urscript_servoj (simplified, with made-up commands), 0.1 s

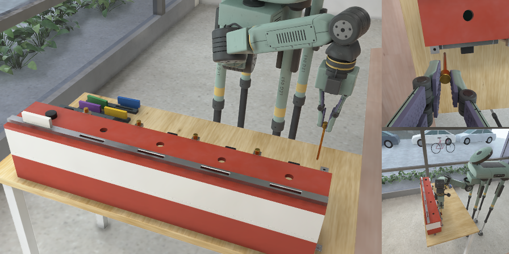R joints -14 118 -77 63 -69 113 -103, 590 429 1106, -1 0 -100, 12 -99 0, 12. Torso joints 607. Base. Camera 1514 627 1679, -69 -45 -56, -55 83 2
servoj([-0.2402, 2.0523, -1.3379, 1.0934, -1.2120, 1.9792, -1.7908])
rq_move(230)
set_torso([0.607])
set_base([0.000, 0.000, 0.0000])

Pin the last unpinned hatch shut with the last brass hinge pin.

servoj([-0.3113, 2.0396, -1.3643, 1.0227, -1.2530, 1.9714, -1.9030])
rq_move(254)
